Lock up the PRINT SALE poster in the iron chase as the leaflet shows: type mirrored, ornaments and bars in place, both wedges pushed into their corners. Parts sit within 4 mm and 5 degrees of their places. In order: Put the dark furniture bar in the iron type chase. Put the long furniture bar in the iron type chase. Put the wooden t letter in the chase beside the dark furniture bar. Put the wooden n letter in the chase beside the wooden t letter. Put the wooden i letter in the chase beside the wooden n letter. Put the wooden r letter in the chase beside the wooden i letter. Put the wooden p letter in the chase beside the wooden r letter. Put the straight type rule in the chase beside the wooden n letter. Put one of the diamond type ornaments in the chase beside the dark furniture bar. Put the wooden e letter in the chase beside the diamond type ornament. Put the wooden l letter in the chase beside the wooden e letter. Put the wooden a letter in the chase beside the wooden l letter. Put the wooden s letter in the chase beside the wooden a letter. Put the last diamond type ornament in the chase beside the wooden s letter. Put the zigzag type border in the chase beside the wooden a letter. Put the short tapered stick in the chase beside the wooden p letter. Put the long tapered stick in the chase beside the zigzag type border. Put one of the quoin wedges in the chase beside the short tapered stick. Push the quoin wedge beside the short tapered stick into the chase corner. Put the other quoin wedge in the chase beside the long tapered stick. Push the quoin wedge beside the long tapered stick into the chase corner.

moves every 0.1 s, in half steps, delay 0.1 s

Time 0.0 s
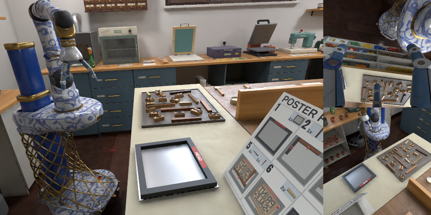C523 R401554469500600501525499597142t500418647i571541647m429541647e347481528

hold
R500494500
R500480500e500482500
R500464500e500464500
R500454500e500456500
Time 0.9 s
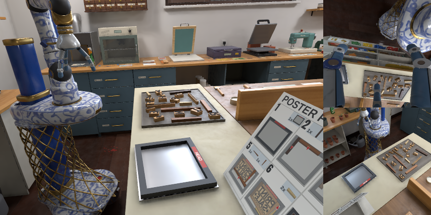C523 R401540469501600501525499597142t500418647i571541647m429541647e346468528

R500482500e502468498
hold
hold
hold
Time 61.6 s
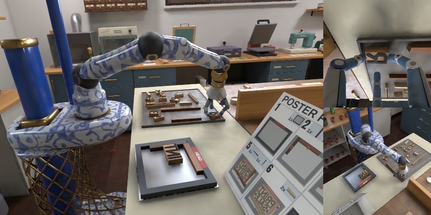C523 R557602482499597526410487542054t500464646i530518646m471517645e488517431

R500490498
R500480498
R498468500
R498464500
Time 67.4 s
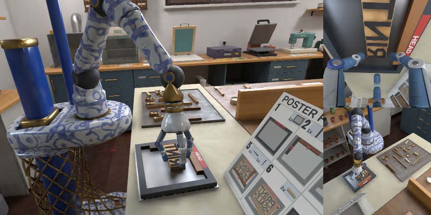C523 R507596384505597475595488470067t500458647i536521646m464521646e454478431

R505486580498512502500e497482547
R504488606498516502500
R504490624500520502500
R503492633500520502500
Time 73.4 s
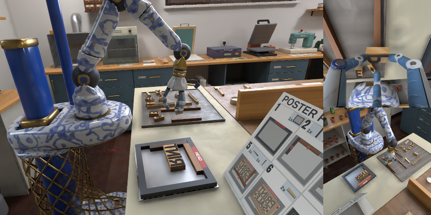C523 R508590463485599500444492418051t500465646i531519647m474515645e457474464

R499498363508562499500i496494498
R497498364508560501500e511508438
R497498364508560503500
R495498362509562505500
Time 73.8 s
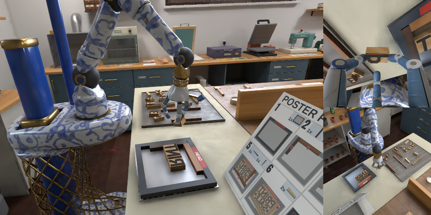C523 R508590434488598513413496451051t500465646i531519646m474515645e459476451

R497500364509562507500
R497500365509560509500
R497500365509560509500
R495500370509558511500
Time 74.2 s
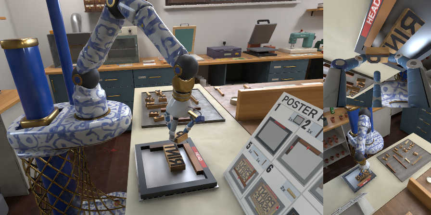C523 R508589405490596526401492494051t500465646i531519646m474515645e466484436

R497502380509554511500
R497508402509544511500
R497512424507534509500
R499514452503520506500
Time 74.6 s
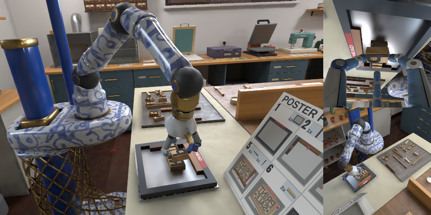C523 R507591383492593536405482526051t500465646i531519646m474515645e470497421

R499514474500510502500
R501510490500506500500
R502504498500502500500
hold
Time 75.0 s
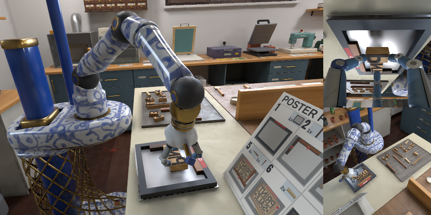C523 R508593380493593537407481531051t500465646i531519646m474515645e471501418

hold
hold
R502510502
R507522505
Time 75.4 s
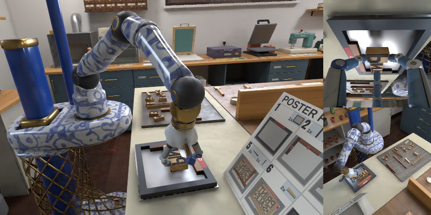C523 R508594380493593536407481531051t500465646i531519646m474515645e472501418

R504534504
R500536502e503512490
R498526502
R498514504t500503499i497496499
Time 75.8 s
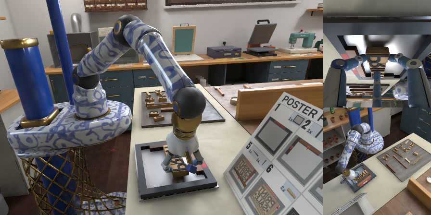C523 R508600381493593537407481530051t500465646i531519646m474515645e473503417

Rt500501500i499498500
R500502502t500499500i501500500
Rt500499500i501501500m499501500
Rt500498500i502501500m498501500
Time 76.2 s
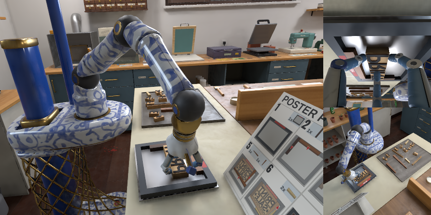C523 R508601381493593536407481530053t500464647i532520646m474515645e473504417

Rt500498500i502501500m497502500
Rt500497500i503501500m496502500
Ri502501500m494503501
Ri500499500m495503501
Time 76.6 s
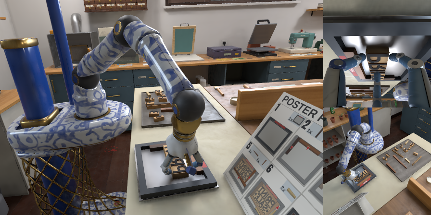C523 R508601381493593536407481530060t500461647i535521646m470517646e473503417

Ri500499500
Rm498502500
hold
Rm499501500
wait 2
R500492500
R500484500
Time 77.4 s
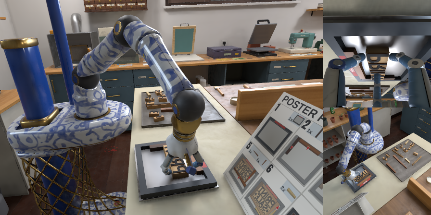C523 R508601381493593536407481530063t500460647i535520646m466520646e473503417

R500476500
R500472502t500503500i498499500m502499500
R498474514500494498500t500508500i493496500m507496500
R496478533497486494500t500512500i490494500m510494500
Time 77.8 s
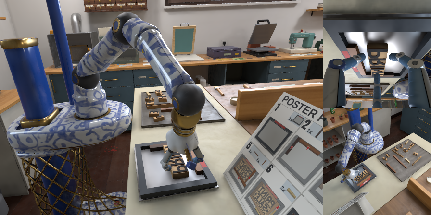C523 R508596382493593536406481530061t500462647i534519646m467520646e471500419

R494482557497476490500t500512500i490494500m509494500
R491486578497466488500t500502500i498499500m501499500
R487488602496456484500t500504499i495498499m504497499
R486490622494448481500t500503500i497498500m503498500
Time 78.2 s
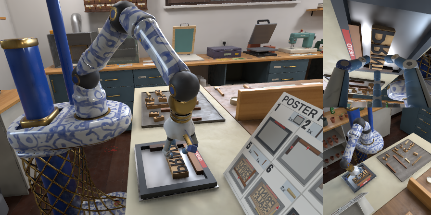C523 R506593395494594532401490511041t500472647i525514646m475515646e466488430

R485494633494442481500i496498500
R485496633494442483500t500499500i500500501m499501500
R484496631494442485500t500503499i496498499m504498499
R484496631492442485500t500501500i499499500m501500500
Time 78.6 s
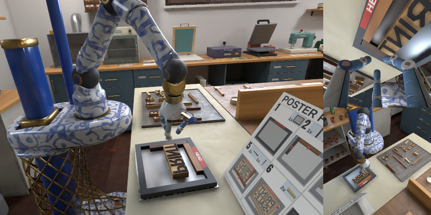C523 R503592423496597525405503470035t500475646i522513647m477513646e456475445

R485496633492442487500t500502500i497498499m502499500
R485496633494442487500t500502500i497498499m502499500
R484496631493442489500t500499501i501500501m500500501
R484498631493442489500
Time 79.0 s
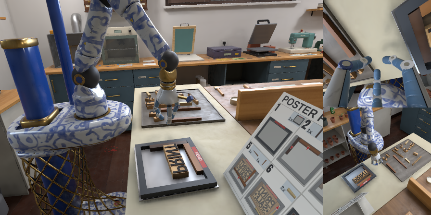C523 R499591451497598517427509432028t500478646i519511646m480512646e447469456

R485498633493440491500t500498500i502501501
R485496633493440493500
R485496633493442493500
R484498631493442493500
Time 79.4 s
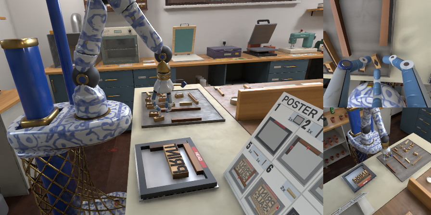C523 R496591479498600509465507407032t500476646i521512647m479512647e443468466

R486500626493444495500e508508535
R485502618494448497500e516510534
R489504596494456497500
R490508574496466498500
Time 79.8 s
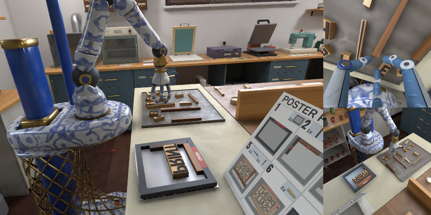C523 R492591505499600502504502400032t500476646i521512647m479512647e446470474

R493512547498478500500
R497514527500490500500
R499510512502496498500
hold
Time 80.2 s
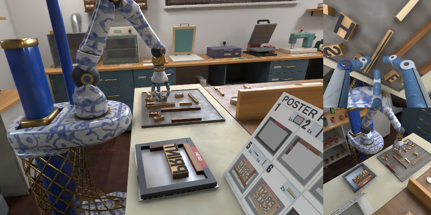C523 R491594514500600500519500402032t500476646i521512647m479512647e449472478

R500500498500500500500
hold
hold
R502508496
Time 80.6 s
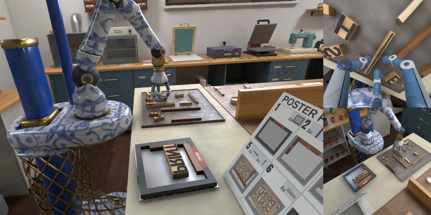C523 R491594514500600500519500402032t500476646i521512647m479512647e449472478

R503516492
R503524494
R500528496
R500528500
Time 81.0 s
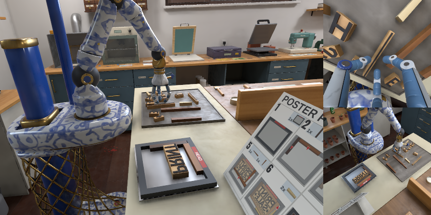C523 R491598513500600500519500402032t500476646i521512647m479512647e452474479

R500526500t500502500i497499500m503498500
R500518500t500508500i495498500m505497500
R498512498t500504500i495497500
Rt500505500i495497500m505497500
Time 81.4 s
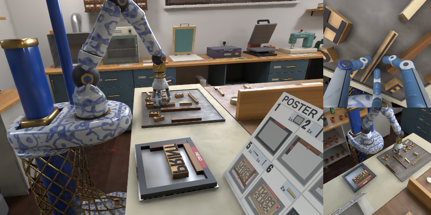C523 R491603513500600500519500402025t500480646i518511647m482510647e454475481

Rt500501500i499499499m501499499
Rt500504499i496497498m505497498
R500500500
Ri496498499
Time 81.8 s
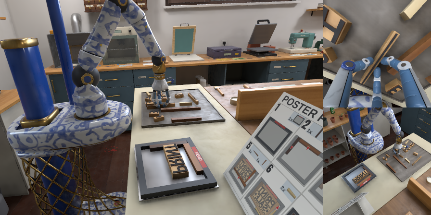C523 R491603513500600500519500402018t500482647i515509646m486509646e454476481

Rt500504499i497498499m502498499
Ri498498499
Rt500503499
R500498500
R500490500
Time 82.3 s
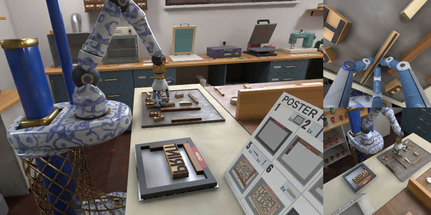C523 R491603513500600500519500402015t500483647i513508646m487508646e454475481

R500480500
R500468500
R500462498
R500466486500506500500
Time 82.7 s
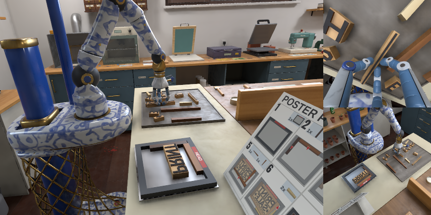C523 R491598513500600500519500402015t500483647i513508646m487508646e450473479

R500476468500512500500
R499484442500520500500
R499486420500530502500
R500490393500540502500
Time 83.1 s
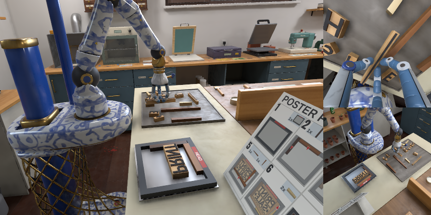C523 R491593504500600500508500400015t500483647i513508646m487508646e445470473

R500492373500546500500
R499496365498550500500
R497498364498550500500
R499498363498550500500
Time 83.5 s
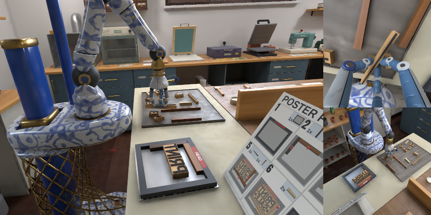C523 R491592477500600501473501404015t500483647i513508646m487508646e440467464

R499498363498550502500
R499498363498550502500
R499498363496550500500
R499498363496550500500
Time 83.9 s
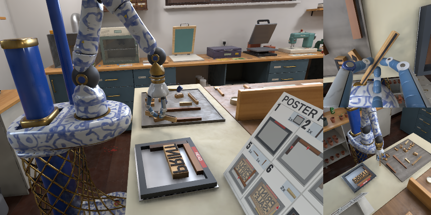C523 R491592448500600501440501420015t500483647i513508646m487508646e440467457

R499498363498550500500
R501498363498550500500e527514457
R499498363496550500500
R499500369496548500500
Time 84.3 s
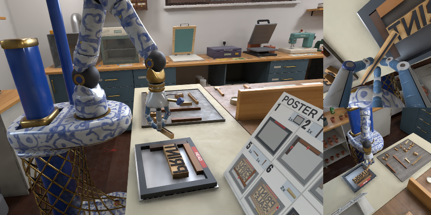C523 R491591419500600501415501447015t500483647i513508646m487508646e446470449

R500502377498544500500
R501506397498538500500
R499510422498530500500
R501512452498518500500
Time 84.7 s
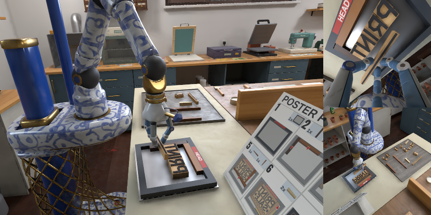C523 R491592396500600501403500475015t500483647i513508646m487508646e453475440

R501514474498510500500
R501510488
hold
hold
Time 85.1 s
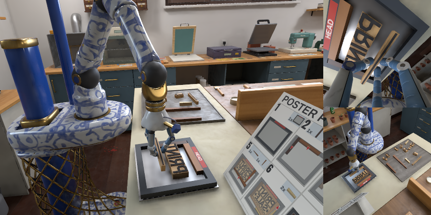C523 R491594390499600501402500482015t500483647i513508646m487508646e455477438

hold
R498506500
R496514498
R498522498
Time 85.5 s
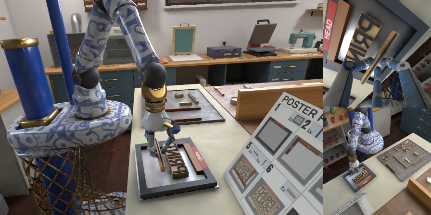C523 R491596390500600500402500482015t500483647i513508646m487508646e456477437

R498526498
R500528500
R500528502
R500522502
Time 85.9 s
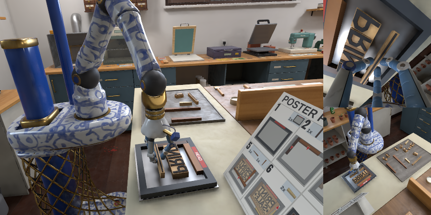C523 R491602390499600500402499482015t500483647i513508646m487508646e459480435

R500512502
R498504502t500501499i500499500m500499500
Rt500498499i504501500m496501500
Rt500496500i506503501m494503501
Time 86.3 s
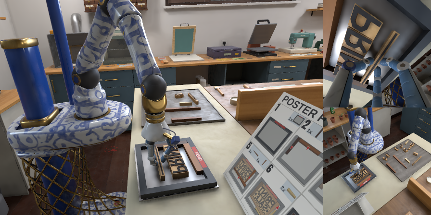C523 R491604390500600500402500482017t500482646i513508646m487508646e459481434

Rt500496500i506503501m494503501
hold
hold
Ri501500500
hold
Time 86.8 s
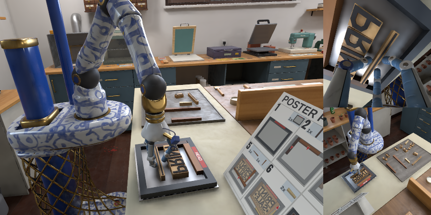C523 R491604390500600500402500482028t500478646i519511647m481511647e459481434

hold
R498494500504500481500
R494490501508500463500t500497500i503502500m497501500
R488488497509500451500t500492500i507504500m492504500
R488490497509500451500t500487500i512507500m488507500
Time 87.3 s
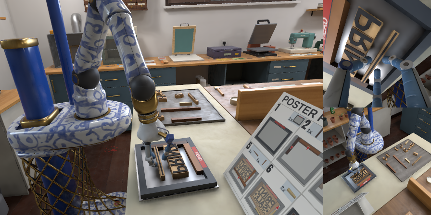C523 R490602391521598505404522483034t500474647i522512647m478512647e448477428

R500494498504500467500t500486500i513507500m487508500
R512502501502500486500t500490500
R518506502i505503500m495503500
R516506502
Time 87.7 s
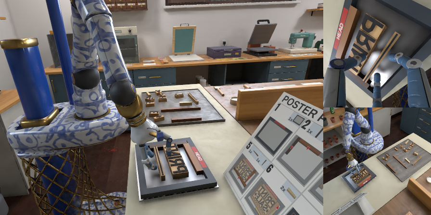C523 R492602391535593507408535483062t500461647i534519647m466520647e442477423

R519504504
R523502505
R529500505e508504497
R533500504
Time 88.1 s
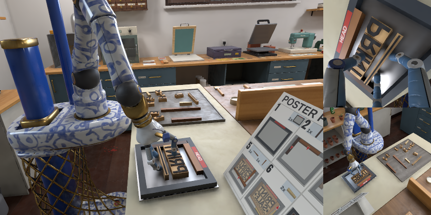C523 R497603392535593507408536483063t500460647i534520647m466520647e444478422

R533500504
R533500506
R529498505
R521498504
